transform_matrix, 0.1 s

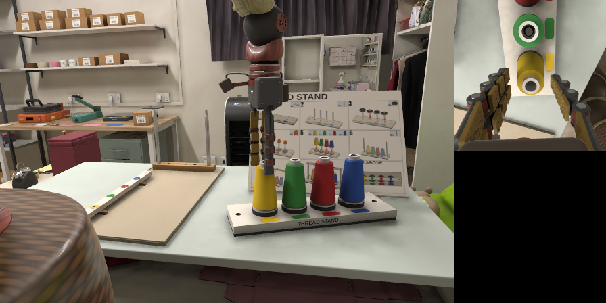R 506 -307 944, 0 0 -100, -95 -31 0, 58. Base. Camera -169 -351 1142, 95 18 -25, 17 -98 -3
matrix: 0.314 -0.949 -0.002 0.506 -0.949 -0.314 0.004 -0.307 -0.005 0.001 -1.000 0.944; gripper: 0.058
base: 0.000 0.000 0.000

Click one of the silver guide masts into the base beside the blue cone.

matrix: 0.314 -0.949 -0.003 0.519 -0.949 -0.314 0.004 -0.299 -0.005 0.001 -1.000 0.986; gripper: 0.028
